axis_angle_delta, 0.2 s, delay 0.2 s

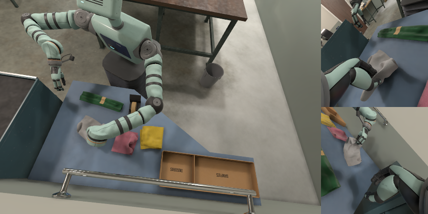R 506 -117 122, 22 14 -97, 81 53 26, 30, tips 13 18 104, 18 61 105, 3 61 105. L 622 212 80, -1 11 -99, -1 99 11, 1, tips 15 -35 103, 18 -49 104, 3 -48 105. Base. Camera 674 526 875, -43 -13 -90, -49 86 11

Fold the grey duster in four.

right position: 0.0 0.0 0.0; thumb: 0.0 0.0 0.0; index: 0.0 -0.1 0.0; middle: 0.0 0.0 0.0
left position: 0.0 1.2 -0.8; rotation: 0.98 0.19 0.09 0.2; gripper: 0.0; thumb: 0.0 -1.2 -0.5; index: 0.0 0.8 -0.3; middle: 0.0 0.3 -0.2
base: 0.0 0.0 0.0
